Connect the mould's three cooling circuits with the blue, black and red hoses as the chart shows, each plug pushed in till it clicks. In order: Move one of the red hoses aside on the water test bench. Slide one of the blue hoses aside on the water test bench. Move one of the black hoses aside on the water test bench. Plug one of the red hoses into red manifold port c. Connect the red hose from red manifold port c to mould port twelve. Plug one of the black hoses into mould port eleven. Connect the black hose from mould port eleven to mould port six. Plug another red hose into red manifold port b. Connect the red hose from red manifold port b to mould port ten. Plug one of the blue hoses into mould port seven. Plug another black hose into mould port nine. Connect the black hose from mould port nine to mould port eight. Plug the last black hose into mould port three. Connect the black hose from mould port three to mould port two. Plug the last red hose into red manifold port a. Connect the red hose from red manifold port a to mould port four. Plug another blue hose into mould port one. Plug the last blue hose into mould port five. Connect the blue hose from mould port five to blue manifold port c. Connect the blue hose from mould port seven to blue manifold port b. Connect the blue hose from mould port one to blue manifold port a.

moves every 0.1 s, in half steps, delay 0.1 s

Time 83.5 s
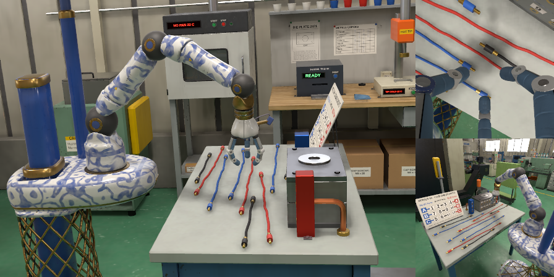C515 R522638675502599517486517402048t500468647i527516647m472516647e455543698

R497570503
R497574503
R498568504
R498554504
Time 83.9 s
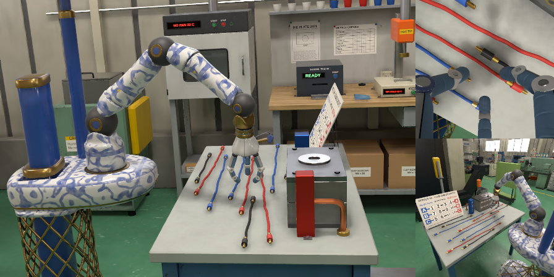C515 R522654676502599517486517402048t500468647i527516647m472516647e460548697

R497538503
R499526501
R500512500
hold
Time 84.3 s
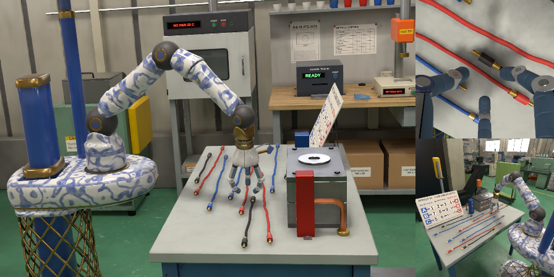C515 R522660676502599517486517402048t500468647i527516647m472516647e462550696

hold
R501502499509500498500t500503500i497498500m503499500
R507506496517500498500t500505500i496497500m504498500
R512508492524500497500t500505500m504498500
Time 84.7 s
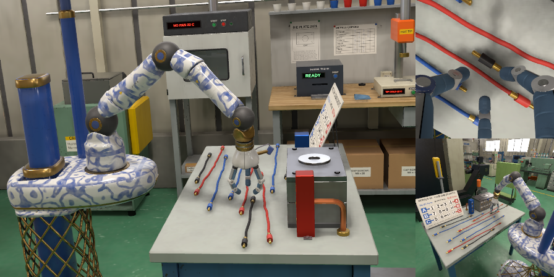C515 R522661676503597523486523404043t500470647i526515647m474515647e462552693

R513510493530502494500t500504499i495497499m505497499
R513512493533502494500t500501500i499500500m502499500
R513512491536500494500
R513514491531500496500
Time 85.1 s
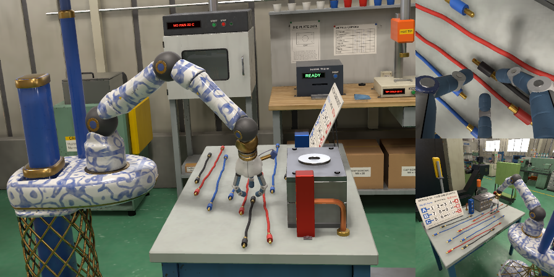C515 R525663675506589545487545412037t500473646i523513646m477513646e464560681

R510516493523500495500
R504520499513500496500
R500520500
R499512499
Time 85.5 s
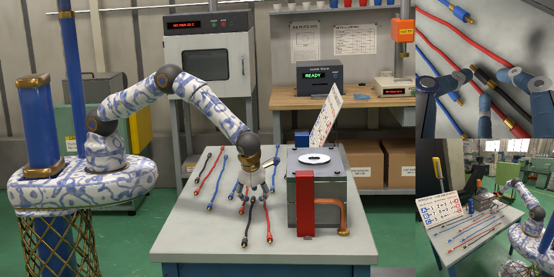C515 R527667674508584554488555417037t500473647i523513647m477513647e465567675

R500504500
hold
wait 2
R500502500
R500506500
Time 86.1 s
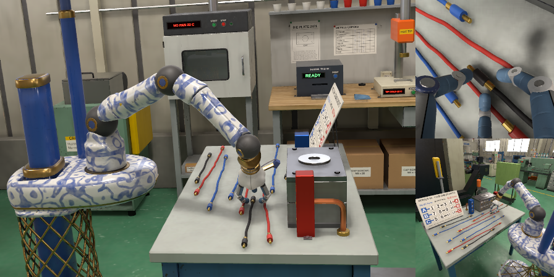C515 R527667674508584554488555417037t500473647i523513647m477513647e465568675

R500508500
hold
R500502500
R500504500
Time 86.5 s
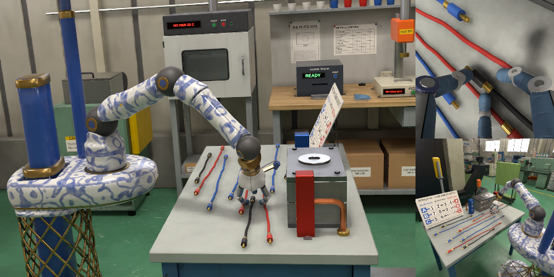C515 R527668674508584554488555417037t500473647i523513647m477513647e466568674

hold
Rt500497500i503502500m497502500
R496502501t500493500i507505500m492505500
R494504503i508506500m491506500
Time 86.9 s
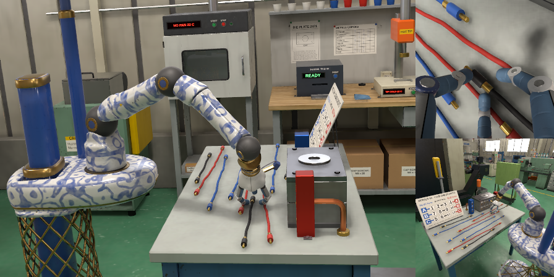C515 R527669674508584554488555417039t500472647i524513646m476513646e465568674

R493502504i508506500m491506500
R494502503i507506501m493506501
R493504501i506505501
R493504501i505505501
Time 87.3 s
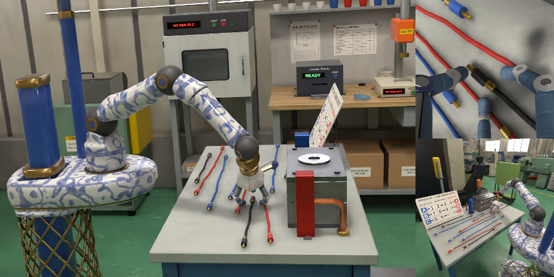C515 R526669675508584554488555417051t500466647i530516646m470516646e465567675

Rm496505501
Ri502505501
Ri501505501
hold
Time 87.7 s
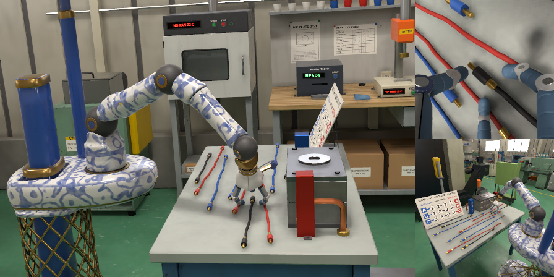C515 R525669675508584554488555417053t500466647i532516646m470516646e465566675

R499504501499502501500t500502500i499503501m499503501
R499504501494502503500i498502500m501501500
R499504501487500504500t500505499i494499499m506498499
R500502503479500503500t500508497i489496497m510495497
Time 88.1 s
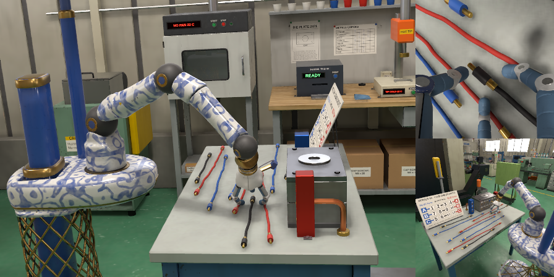C515 R525669675508585551487552415051t500468647i531516646m470516646e465565677

R500500506474500505500t500509497i489496497m511495497
R500500506470500506500t500497501i501501502m498501502
R501498504469500504500
R501496504472500504500
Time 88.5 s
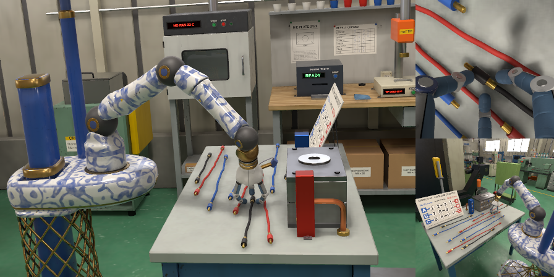C515 R525669675505594533486534407038t500473645i524514645m477513645e466559687

R501496504476500503500
R501498504483500502500
R501500501489500502500
hold
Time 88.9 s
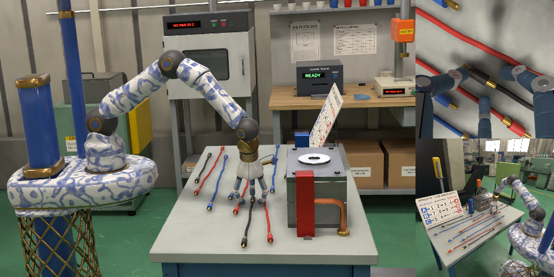C515 R525669676503598519485519403047t500468647i528516647m472516647e467557695

hold
hold
R500502500
R500508500
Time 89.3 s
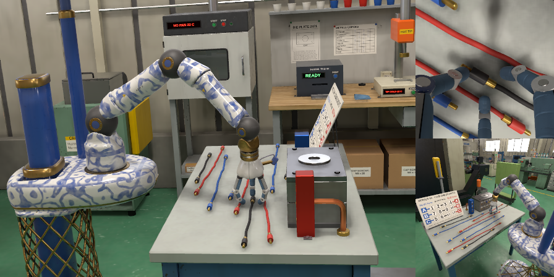C515 R525669676503598517485517403048t500468647i528516647m472516647e467557695

R500512500
R500510500
hold
R500506500t500502500
